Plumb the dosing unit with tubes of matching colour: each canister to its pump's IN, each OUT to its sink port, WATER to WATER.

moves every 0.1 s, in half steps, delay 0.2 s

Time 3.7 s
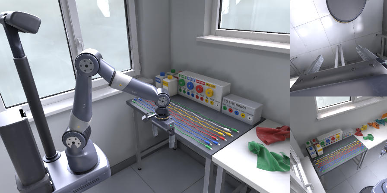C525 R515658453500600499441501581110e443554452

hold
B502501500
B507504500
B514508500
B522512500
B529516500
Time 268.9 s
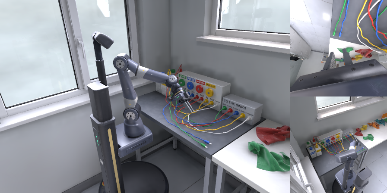C525 R565664525546569444550531581028e460587570

R525584441523540480500
R523578447520538481500
R516558461516528485500
R508532477509516491500
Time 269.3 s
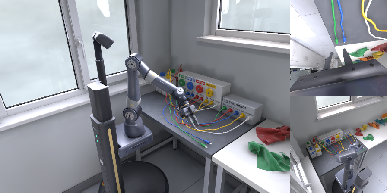C525 R569682512539573444577509564028e480587566

R503516488504510495500
R503508495
R503504499
R500502500500500500500
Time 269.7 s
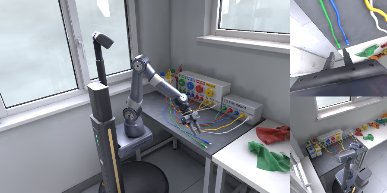C525 R571689507536574444584500554028e490589562

hold
R500498500
hold
hold
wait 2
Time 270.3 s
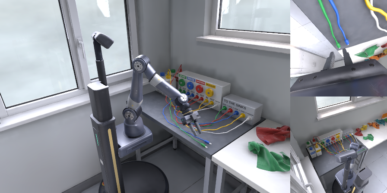C525 R571689507536574444584500554028e490590562

hold
R499502502
R498502504
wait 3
R505504494
R509510486
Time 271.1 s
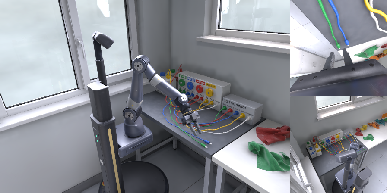C525 R571690508536574444584500554028e490590562

R515520476
R520526467
R521530464
R522530468
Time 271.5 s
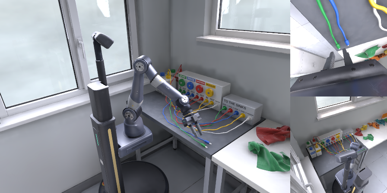C525 R573692505536574444584500554028e494591560

R515526478
R508524488
R503518495
R502514496
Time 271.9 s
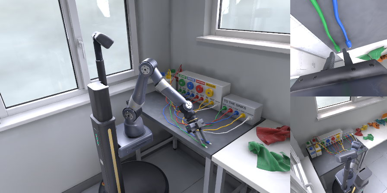C525 R577699498536575444584500554028e502594555

R501512498
R500508500
hold
hold
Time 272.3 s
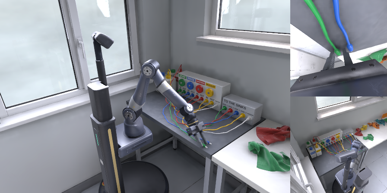C525 R578702497536574444584500554028e505596553

R500500500500500500472
hold
hold
hold
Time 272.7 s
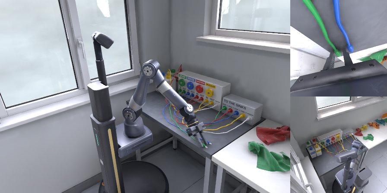C525 R578703497536574444584500554025e505596553

R500498500
R500488500
R499476502
R497460507498496499500
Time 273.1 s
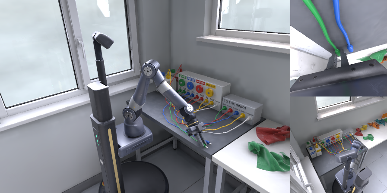C525 R578703497536574444584500554014e505596553

R495450515496492503500
R489454537491480509500
R486460558487468514500
R481466573483460517500
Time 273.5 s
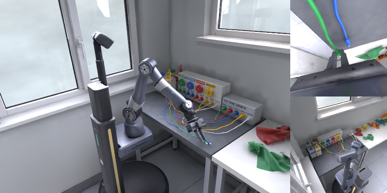C525 R578695498537574444582501557014e499593556

R478472580481456518500
R477476582480456519500
R479474583480454519500
R480474581480456519500
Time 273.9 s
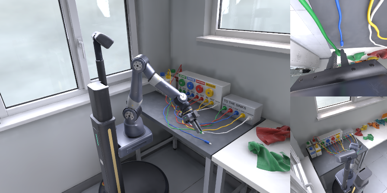C525 R574687513544572446563518576014e487589563

R479474583480456519500
R480474586479456517500
R481474579480458515500
R489484548487474509500
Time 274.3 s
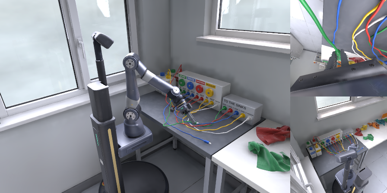C525 R569681531551571451530538587014e474587569

hold
hold
R500500500
R497498505499496502500
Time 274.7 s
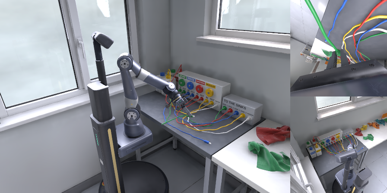C525 R567678543556569455509549587014e466587569

R490488535490480507500
R483478569482464511500
R478472585477456516500
R479472587475452515500
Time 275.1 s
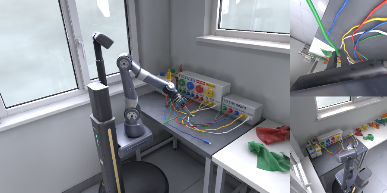C525 R566677546557569456503552586014e463587569

R479474587474452514500
R476474588474454512500
R477474586474456512500
R479472587473454511500
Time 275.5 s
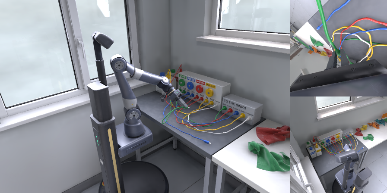C525 R561671564564568464470565569014e454588565

R480472586473454510500
R479472587473454510500
R479474587473454510500
R479474587473454510500
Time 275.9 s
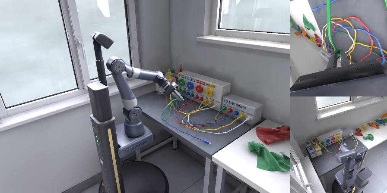C525 R556665583569567473445573540014e451589558

R476472588472454507500
R478474585471456504500
R479474587471454504500
R478474589471454504500
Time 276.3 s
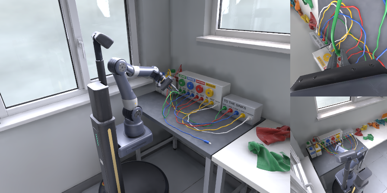C525 R551659602573567483433574504014e455589555

R477474586472454503500
R477474586472454503500
R478474585473456501500
R477474586471456500500
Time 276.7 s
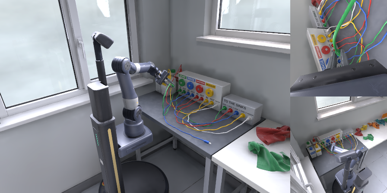C525 R546653622575566493437569465014e461588556

R477476586472454498500
R478476585472456498500
R477476586472454498500
R477478586473454496500
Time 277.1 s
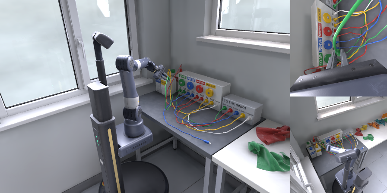C525 R541648641575566504454557432014e466587562

R475478587474454494500
R475478587474454494500
R475480586474456494500
R475480586473454492500
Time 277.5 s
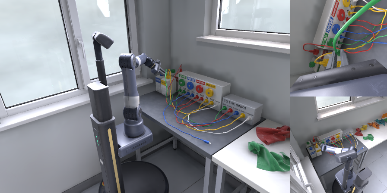C525 R536643660574566516482541410014e469587571

R475484586474454490500
R477488586474454490500
R477496586476456489500
R483504583478458490500
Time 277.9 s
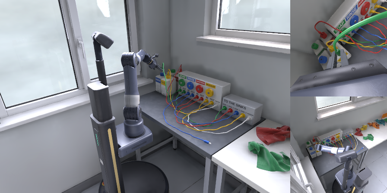C525 R530639679570566526516521404014e471588582

R506512573484466492500
R532516568487476494500
R562514566
R582510565499496497500
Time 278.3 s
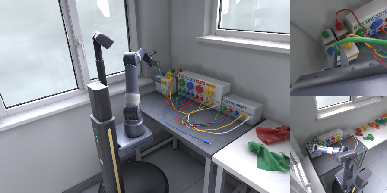C525 R528640698566567535545503411014e473590594

R588506561
R586504558
R565502541
R538500522
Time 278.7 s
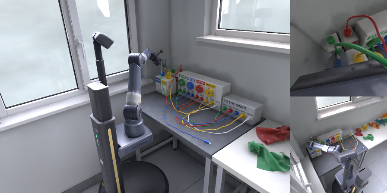C525 R543643712565567536549499413014e481597610

R518496508
R509498504
hold
hold
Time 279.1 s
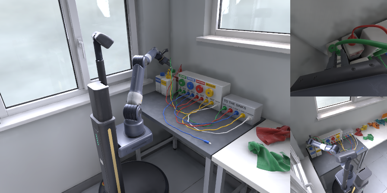C525 R553643719565567537549500413014e486602618

hold
hold
hold
hold
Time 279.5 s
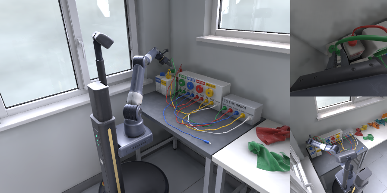C525 R554644719565567537549500413014e486603618

hold
R501496494
hold
hold
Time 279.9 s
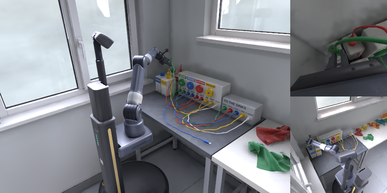C525 R554644719565567537549500413014e486603618

hold
R503500504
R507504512
R514510526499500502500
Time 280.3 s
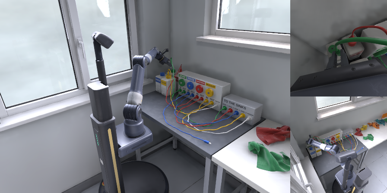C525 R554643719565567537549500413014e486602618

R521516536
R524518542
R523516541
R518516533
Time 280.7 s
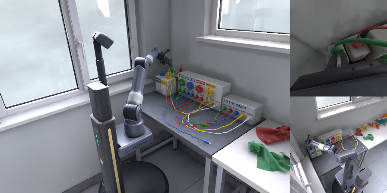C525 R557646726564568536549499413014e489608624

R513516519500498500500
R507512508
R502512501499500502500
R498510499
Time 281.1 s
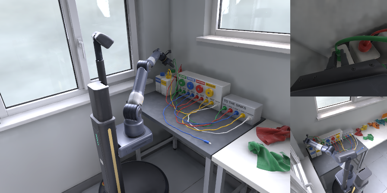C525 R561650732564568536550499413014e492616632

R499510497
R499508497
R500508496
R502508496
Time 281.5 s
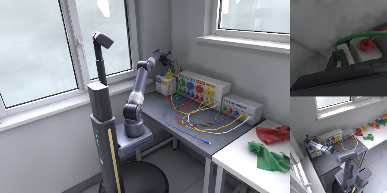C525 R561652733564568536550500413014e493617632

hold
hold
hold
R502512496499500502500
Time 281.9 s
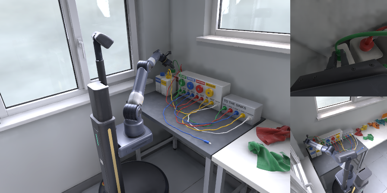C525 R561653733564568537550500413014e493616632

R502518496498500504500
R502526496
R502532496496500505500
R502534496495500506500
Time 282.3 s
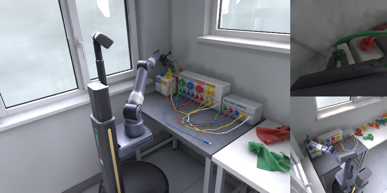C525 R561653733563568537550501413014e493616632

R504542497492502507500
R503548499
R503552499492500507500
hold
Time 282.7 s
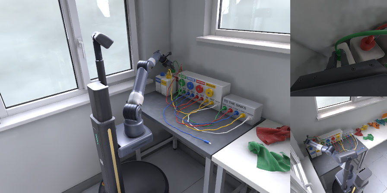C525 R561654733563568537550501413014e493616632

R504544497
hold
hold
R502528496493502506500
R502514496495502502500
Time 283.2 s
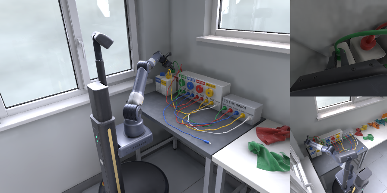C525 R561656733563568537550501414014e493616632

R500502496498502499500
R500492496501500498500
R500490496501500498500
hold
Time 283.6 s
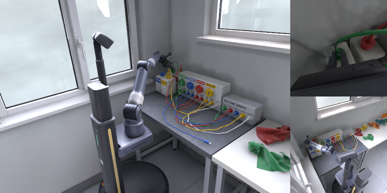C525 R561656733564568537550500413014e493616632

hold
R500496496500500500500
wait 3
R500496496501500498514
R500492496
R500494496
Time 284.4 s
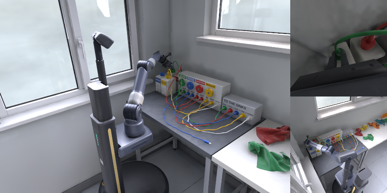C525 R561656733563568537550500413014e493616632

R499498497
hold
hold
R495496496
R488490492
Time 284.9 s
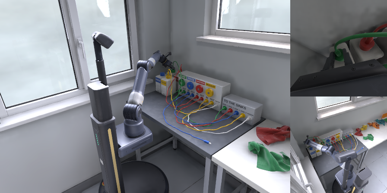C525 R561655732564567537550500413028e493616632

R478476485
R466460478
R457442473
R457424473
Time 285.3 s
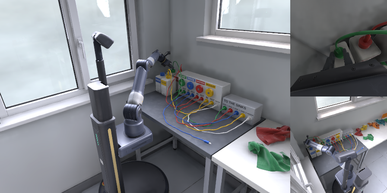C525 R558651731564567537550500413028e491613630

R464410474501502503500
R474404470503506504500
R485406462507514503500
R495414449515528505500
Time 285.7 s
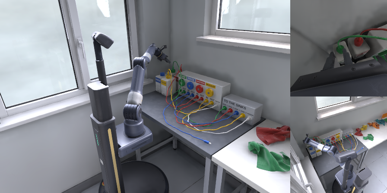C525 R549634726564568537549501413028e486607624

R505426432521538508500
R512450417524542509500
R513468420521538508500
R506486454511522505500
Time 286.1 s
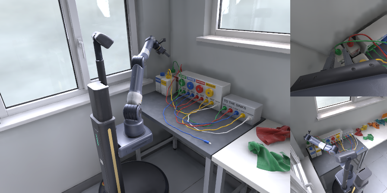C525 R549618714568566530528514405028e484603620

R501498487
hold
hold
R509494453512518503500
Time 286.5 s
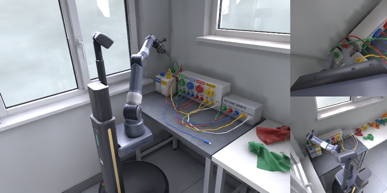C525 R550615706570566526514522404028e483599613

R516490410523538507500
R518490387528546506500
R515502392527546504500
R515506392527546504500
